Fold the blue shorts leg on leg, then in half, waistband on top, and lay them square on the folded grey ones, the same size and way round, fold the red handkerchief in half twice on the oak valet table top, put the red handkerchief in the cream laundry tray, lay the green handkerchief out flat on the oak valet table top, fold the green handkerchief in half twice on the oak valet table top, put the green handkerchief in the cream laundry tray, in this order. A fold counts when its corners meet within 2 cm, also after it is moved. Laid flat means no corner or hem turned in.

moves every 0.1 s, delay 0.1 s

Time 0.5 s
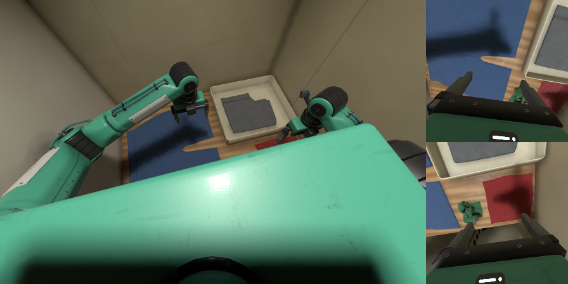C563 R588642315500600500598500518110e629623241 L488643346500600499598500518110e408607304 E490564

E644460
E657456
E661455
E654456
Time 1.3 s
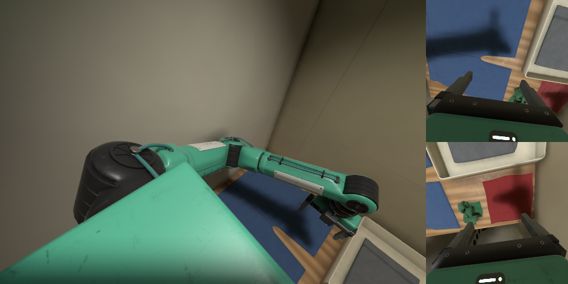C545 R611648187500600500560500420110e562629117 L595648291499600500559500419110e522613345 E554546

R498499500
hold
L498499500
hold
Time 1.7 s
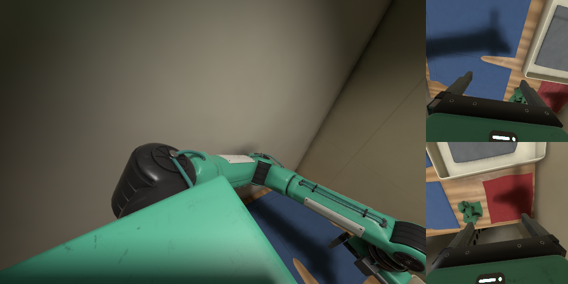C542 R602649170500600499546500411110e543630109 L603649274499600500546500411110e540614339 E563543

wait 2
E498500
E486500
E465500
E438500
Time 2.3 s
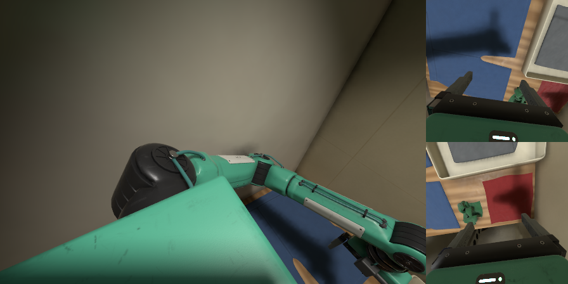C542 R604649172500600500548500412110e546630110 L602649277499600500548500412110e537614340 E561543

E410500
E385500
E363500
E344500
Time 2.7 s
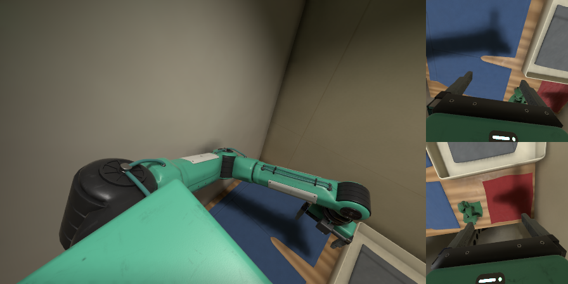C542 R618649214500600500577500436110e587630134 L578649310499600500577500436110e494614346 E540543

E330500
E322500
E321500
E324500
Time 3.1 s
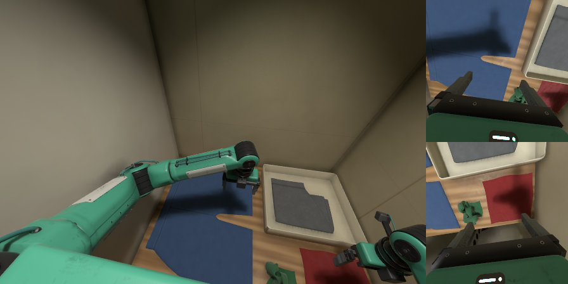C543 R600649293500600500600500502110e629630213 L507649341500600499600500501110e420614313 E499543

E332500
E346500
E365500
E388500
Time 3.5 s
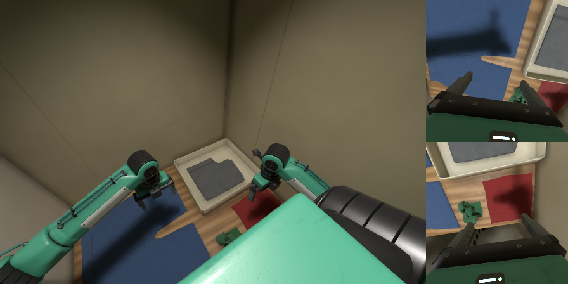C543 R543649339500600500580500560110e614630291 L440649322500600499580500560110e387614249 E463543

E415500
E444500
hold
hold
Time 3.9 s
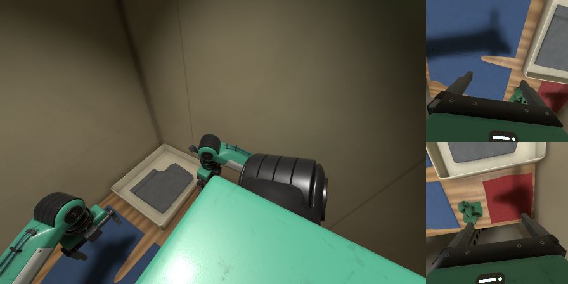C543 R496649347500600500549500587110e579630331 L408649290500600499549500587110e389614201 E439543

hold
hold
hold
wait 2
R493500498e496495511
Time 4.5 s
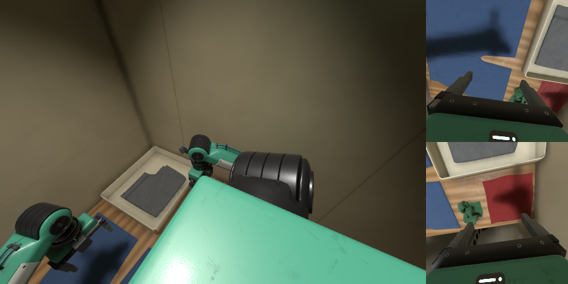C543 R491649346500600500545500589110e575630334 L406649286500600499545500589110e390614196 E437543

R485501497501500501500e493490522
R476503497501500502500e488485531
R471504496501500503500e483484534
R468504496501500503500e479484534
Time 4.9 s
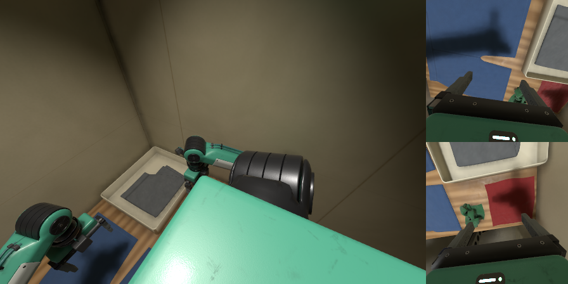C543 R485650346499600501545499589110e572626342 L406649286500600499545500589110e390614197 E437543

R501500500500500500500
hold
R500500498
hold
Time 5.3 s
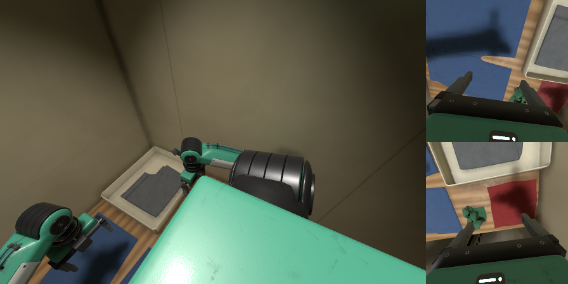C542 R483650345499600501545499589110e571625344 L406649286500600499545500589110e390614197 E437543

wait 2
R499500500500501501500
R493502502
R485506505500502503500e486511497
R475509508500503504500e478518493
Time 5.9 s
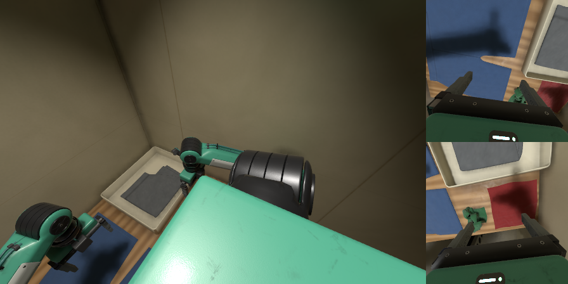C543 R480651346498600501546500589110e568627344 L406649286500600499545500589110e390614196 E437543

R466512509501504505500e470523491
R457513510501505506500e462524491
R448514510501504507500e455526489
R439513509502503508500e446525488
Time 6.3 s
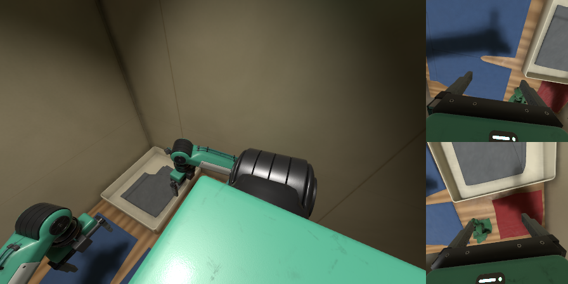C543 R468656350491600502550503586110e559634341 L406649286500600499545500589110e390614196 E437543

R433510506503502508500e440522488
R429506502503501507500e435518487
R426502497504500507500e432513487
R425497493505498506500e432507487
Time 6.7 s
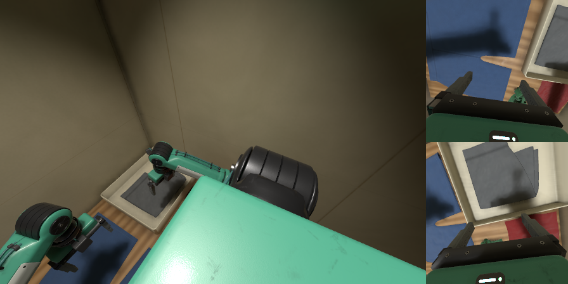C543 R437662353481598505553506585110e528645334 L406649286500600499545500589110e390614196 E437543

R427491490506497506500e434501488
R433487488506496505500e440497488
R441485486506496505500e447494489
R452484487505497504500e456493491
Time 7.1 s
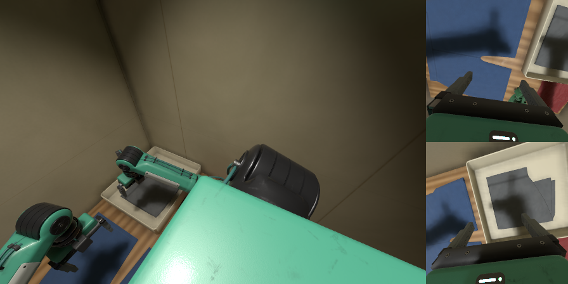C543 R408659349474596511548503588110e503644329 L406649286500600499545500589110e391614196 E437543

R464486489505497503500e466493493
R476489492e477494495
R488494496502499501500e488496497
R497497499
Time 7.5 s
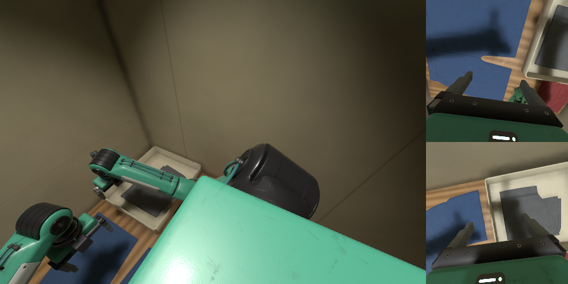C543 R394654346470594515545500589110e493642327 L406649286500600500545500589110e391614197 E437543

R501499499500500501500
hold
hold
hold
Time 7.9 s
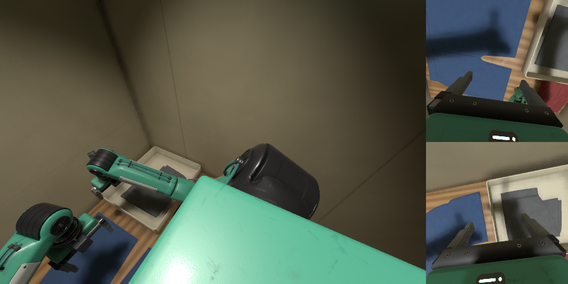C543 R393654346469594515545500589110e493642327 L406649286500600499545500589110e391614196 E437543

hold
R502498499
hold
hold
hold
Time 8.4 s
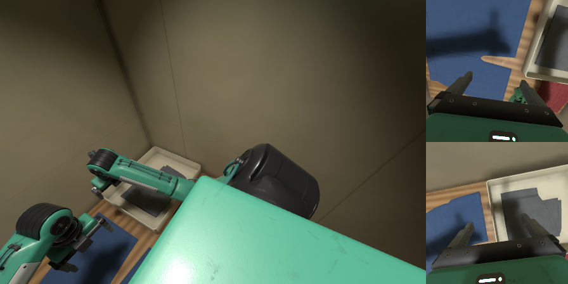C543 R394654345469594515545500589110e493642327 L406649286500600499545500589110e391614196 E437543

E506502
E526510
E557521
E592533
E621544
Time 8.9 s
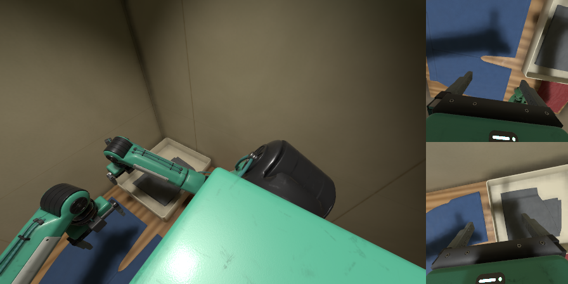C546 R417653365473594521561500579110e511641328 L418648303500600499561500579110e386612219 E448547

R500499498 E640551
E647554
E641551
E622544
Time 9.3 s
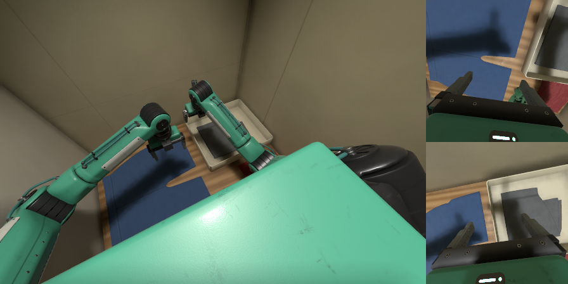C559 R506649392489594533595500531110e564637309 L473644341500600499595500531110e400609289 E482559

E591533
E554520
hold
hold
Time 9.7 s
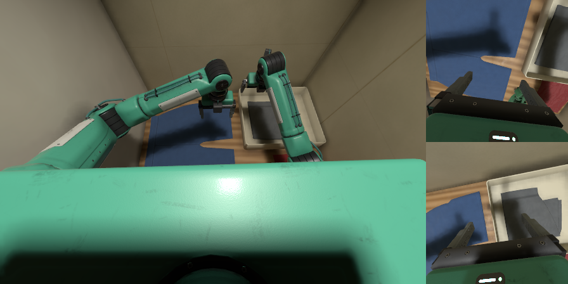C565 R555647385500594534600500501110e584635288 L507643347500600499600500501110e421607319 E499566

hold
hold
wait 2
B501499500
B505491500
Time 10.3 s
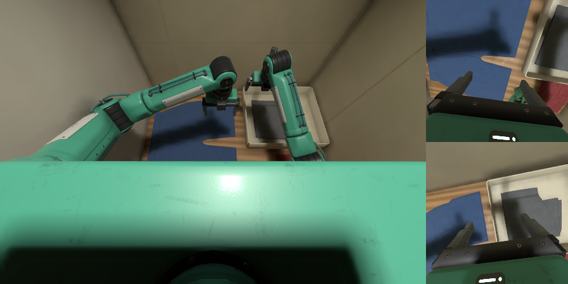C566 R556647385500594534600500500110e584635288 L509642347500600499600500500110e422607320 E500566

B513477500
B520464500
B524457500
B524458499
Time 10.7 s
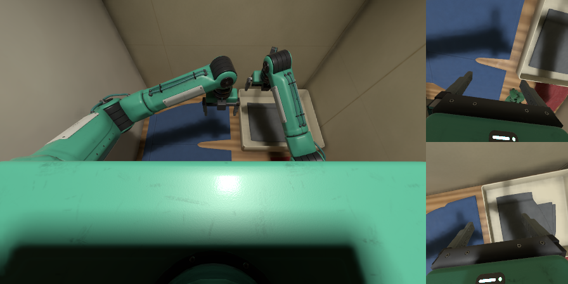C566 R557647385500594534600500500110e585635288 L509643347500600499600500500110e423607321 E500566

B519467500
B511481500
hold
hold
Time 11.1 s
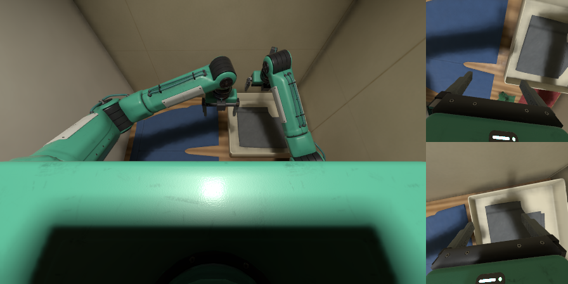C566 R555648384499594534600501500110e581635286 L507643346499600499600501500110e419607318 E500566

hold
hold
hold
hold
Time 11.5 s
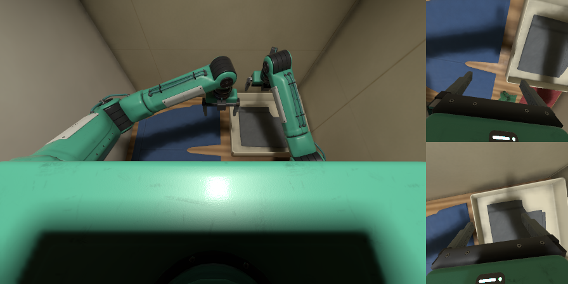C566 R556647385500594534600500500110e585635288 L509642347500600499600500500110e423607321 E500566

hold
hold
hold
hold
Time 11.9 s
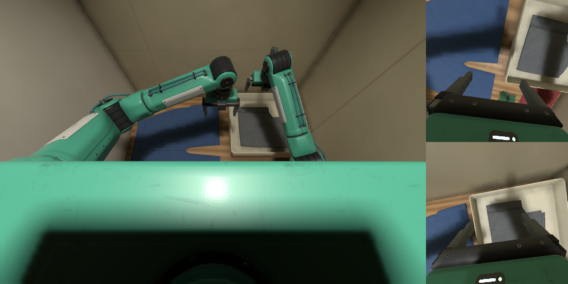C566 R556647385500594534600500500110e584635288 L509642347500600499600500500110e422607320 E500566

hold
R500504499e499504502 L500504499e501504500
R500511499e499512502 L500511499e501512500
R499519499e499519501 L499520499e501520500
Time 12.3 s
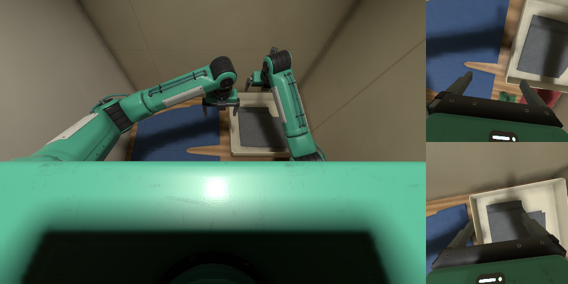C566 R556647385500594534600500500110e584635287 L509643347500600499600500500110e422606320 E500566

R499525499e500522500 L499525499e500523499
R499525499e500522500 L499526499e500523499
R500522499e500521501 L500523499e500522500
R500520499e499521502 L500520499e501521501
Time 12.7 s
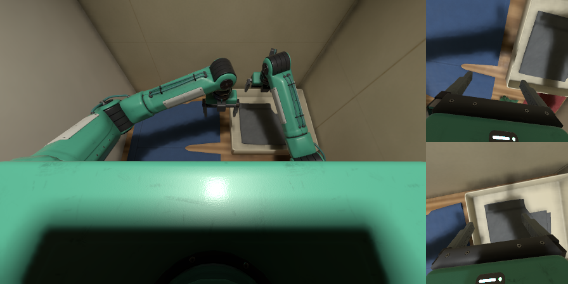C566 R556649385500594534600500500110e584636287 L509644347500600499600500500110e422608320 E500566

R500520499e499521502 L499519499e501521501
R499517499e499520503 L499516499e500520502
R499509499e499514504 L499509499e501514502
Le501505502
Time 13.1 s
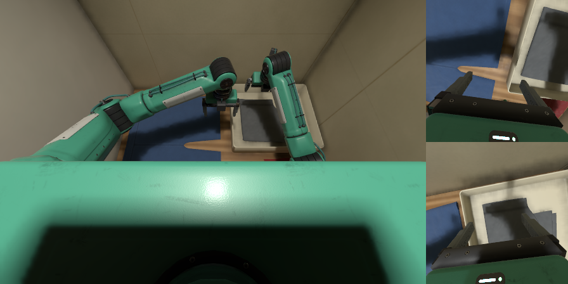C566 R556648385500594534600500500110e584634287 L508643347500600499600500500110e422606320 E500566

hold
hold
hold
hold
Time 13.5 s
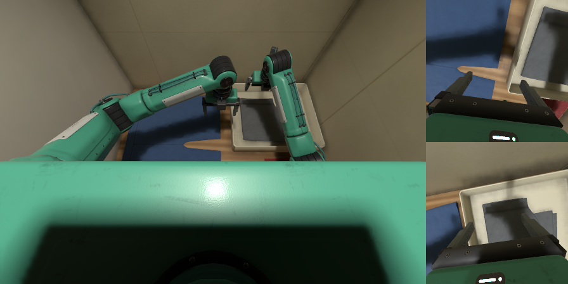C566 R556647385500594534600500500110e584635288 L508642347500600499600500500110e422607321 E500566

L500500500
L500498504501498499500
L500494511503496498500e502504497
L499490520506493496500e504508495
L498487528508490495500e505511493
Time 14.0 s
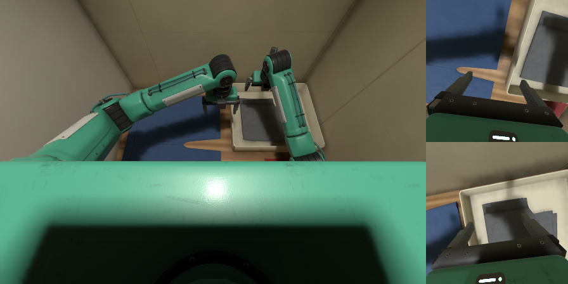C566 R556647385500594534600500500110e584635288 L509641349501600501600499503110e422607320 E500566

L493485536509487494500e506513492
L487483542510484494500e507514490
L479483546510481495500e507516488
L468484550510477495500e508518486
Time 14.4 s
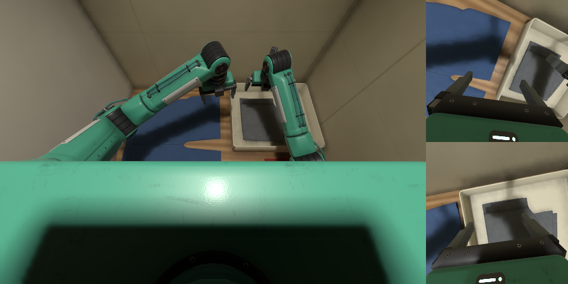C566 R556647385500594534600500500110e584635288 L505635367508598516597488523110e425614315 E500566

L456489549510475496500e508519484
L442494546509472497500e508520481
L431501540507470499500e508520480
L420509532504468501500e508520480
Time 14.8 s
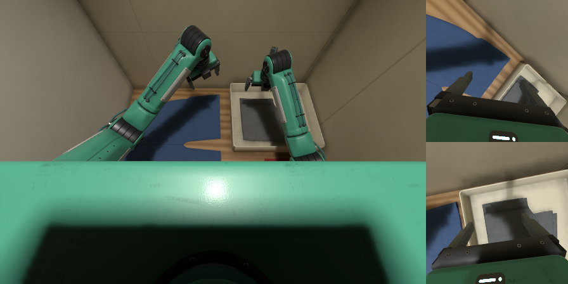C566 R556647385500594534600500500110e584635287 L489631385506595529584479550110e427620310 E500566

L414518521502468502500e508520479
L410525509500468504500e508519478
L410531496497469505500e507517479
L414534485495471506500e507515480
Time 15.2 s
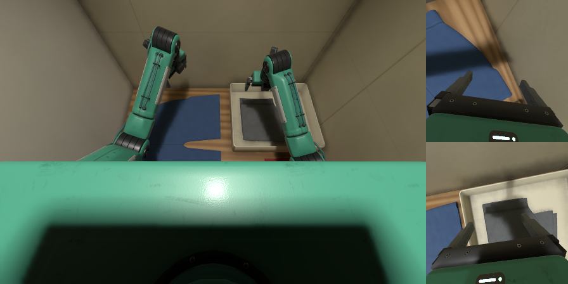C566 R556647385500594534600500500110e584635288 L450639395487595530549480585110e431631298 E500566

L421535477494474507500e506514481
L429534471493477507500e506512482
L439531468493480506500e505510484
L451527468493483505500e504507487
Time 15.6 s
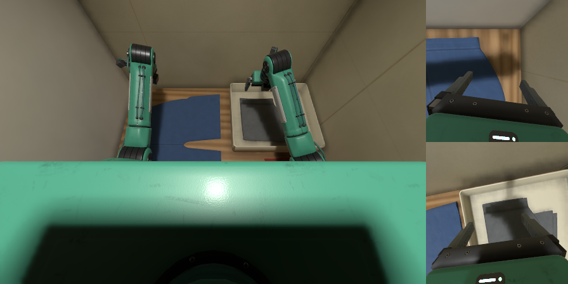C566 R556647385500594534600500500110e584635288 L418654385472595513517492598110e434636290 E500566

L463521473494487504500e503505491
L475514480496491503500e503503494
R500499499 L487507488498495502500e502502498
L495502495
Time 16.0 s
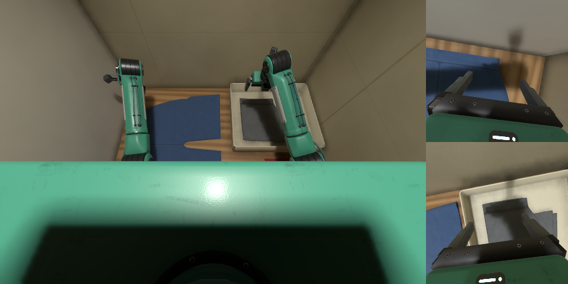C566 R556647385500594534600500500110e585635288 L404662375467594501500499600110e435638287 E500566

hold
hold
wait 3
L501498498
hold
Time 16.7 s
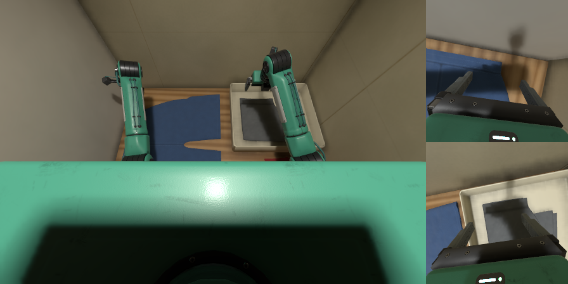C566 R556647385500594534600500500110e584635288 L403662375466594500500500600110e435638287 E500566

hold
hold
R494500501500500500489
R487501504500500500473
R479501506
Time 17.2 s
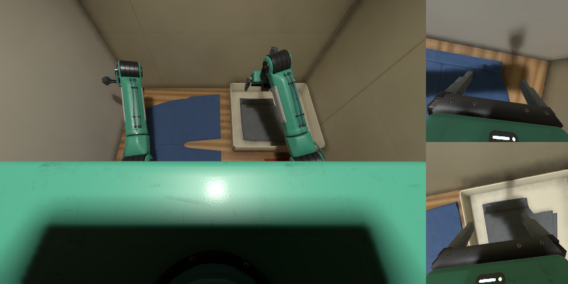C566 R554647386500594534600500500094e583635289 L404662375466594500500500600110e435638287 E500566

R474502508500500500482
R471503509
R472502509501500500490
R479502506
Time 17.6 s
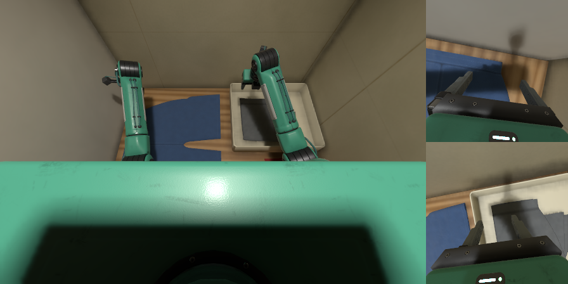C566 R544649389500594534600500500057e575634293 L404662375466594500500500600110e435638286 E500566

R487501503
R494499501
R498499500
hold
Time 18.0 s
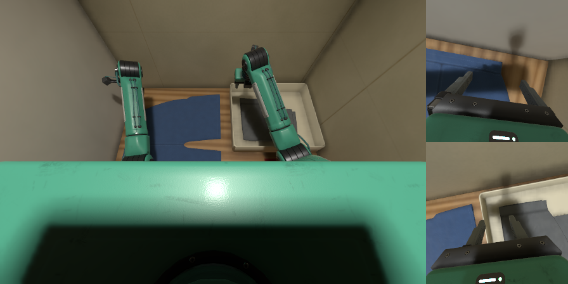C566 R539649391500594534600500500055e573633294 L404662375466594500500500600110e435638286 E500566

hold
hold
hold
R501499499
hold
R501499499
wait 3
R492500502500499500494 L499499500500500500484
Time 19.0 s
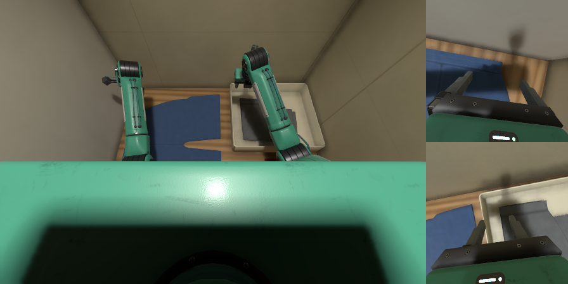C566 R539649391500594535600500500055e573633294 L404662375466594500500500600110e435638286 E500566

R482500505500499500489 L497500500500500500471
R472500508500500500500 L496502500
R466502509500500500496 L495504500500500500486
R463504511 L494505501
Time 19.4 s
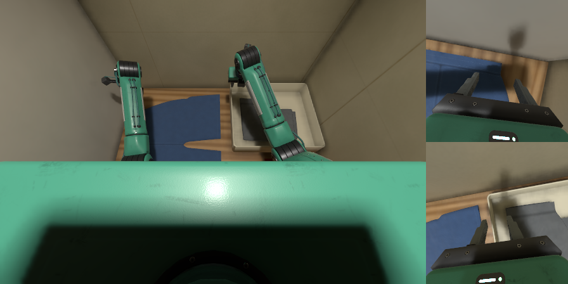C566 R529650395500594534600500500040e566631298 L402663375466594500500500600067e434638287 E500566

R462507511 L493505501500500500488
R463510512 L493507501
R464513512 L492509500500500501487
R468519512 L491512500
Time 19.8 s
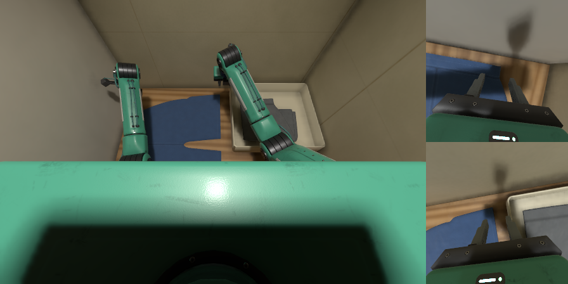C566 R513655400500594534600500500040e555627302 L399667376466594500500500600042e433638287 E500566

R472524512 L490514499
R481531510 L491516499
R487534508 L492515499
R494535504 L494513499500500500500
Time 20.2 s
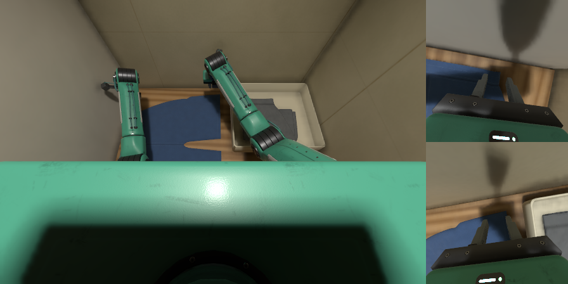C566 R504668405500594534600500501040e548624305 L395674376465594500500500600042e431638286 E500566

R497531503 L495510499
R500524501 L497508499
R500517500 L498506499
R500509499500500500500
